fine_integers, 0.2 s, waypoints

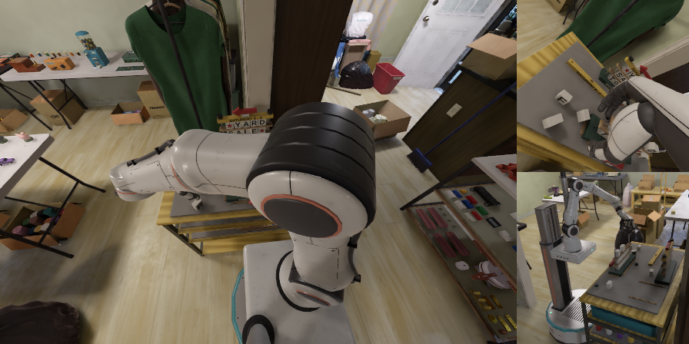R 405 350 213, -1 -26 -96, 100 -9 1, 65, tips 21 23 176, 33 109 178, 9 110 178, -14 57 94, -30 55 84. Base. Head -6 53. Camera 14 150 798, 60 -7 -80, -11 -99 0
40539,34952,21314,21711,19808,-2759,6538,2118,2272,17613,3319,10921,17782,900,10959,17768,-1430,5686,9410,-3037,5548,8443,0,0,0,-1074,9244

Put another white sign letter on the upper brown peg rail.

40217,37044,18972,18357,22503,-2650,6494,2147,2365,17614,3317,10889,17780,897,10909,17764,-1439,5690,9406,-2981,5551,8432,-1,3,-1,-1080,9243
